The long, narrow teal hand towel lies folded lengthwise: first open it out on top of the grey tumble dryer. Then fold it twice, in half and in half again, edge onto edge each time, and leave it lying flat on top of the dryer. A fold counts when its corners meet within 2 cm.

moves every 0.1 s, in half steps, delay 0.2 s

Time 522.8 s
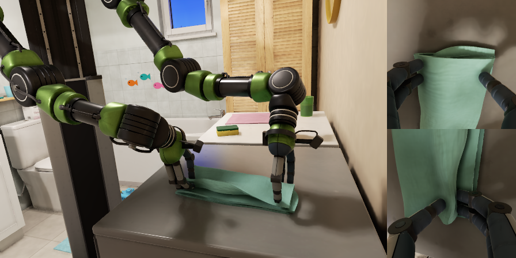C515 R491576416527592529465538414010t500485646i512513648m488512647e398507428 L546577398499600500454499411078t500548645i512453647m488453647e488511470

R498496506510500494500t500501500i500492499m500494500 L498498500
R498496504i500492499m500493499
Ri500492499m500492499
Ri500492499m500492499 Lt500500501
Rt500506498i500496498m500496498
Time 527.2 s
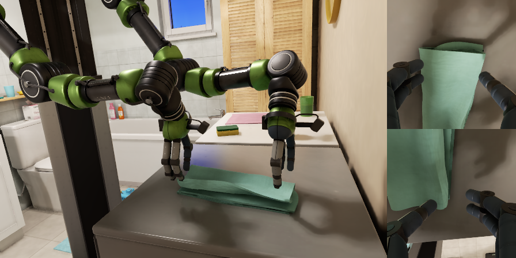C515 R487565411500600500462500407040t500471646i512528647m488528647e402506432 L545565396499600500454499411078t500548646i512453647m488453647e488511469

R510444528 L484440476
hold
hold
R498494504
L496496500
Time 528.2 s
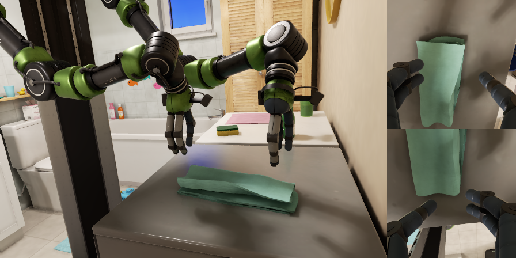C515 R490552417500600500463500407040t500471646i512528647m488528647e404505435 L542552391499600500454500411078t500548646i512453647m488453647e488509466

hold
hold
hold
hold
hold
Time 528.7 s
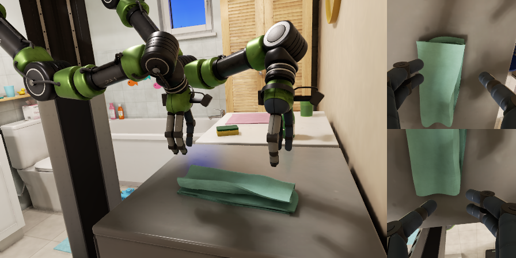C515 R490552417500600500463500407040t500471646i512528647m488528647e404505435 L542552391499600500454500411078t500548646i512453647m488453647e488509466

done
